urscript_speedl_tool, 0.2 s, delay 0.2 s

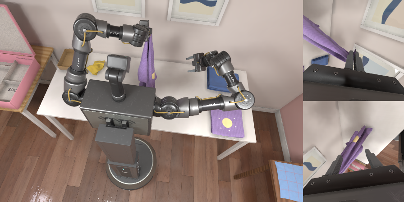R 285 981 818, -49 77 42, 18 55 -81, 70. L 1 815 949, 14 58 80, 1 -81 58, 4. Base. Camera 2344, 3 88 48, 100 -4 0

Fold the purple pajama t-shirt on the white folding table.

speedl(in_tool([0.000, 0.000, 0.000, 0.00, 0.00, 0.00]), a=5) # right
rq_move(92) # right
speedl(in_tool([0.000, 0.000, 0.000, 0.00, 0.00, 0.00]), a=5) # left
rq_move(255) # left
set_base([0.000, 0.000, 0.00])
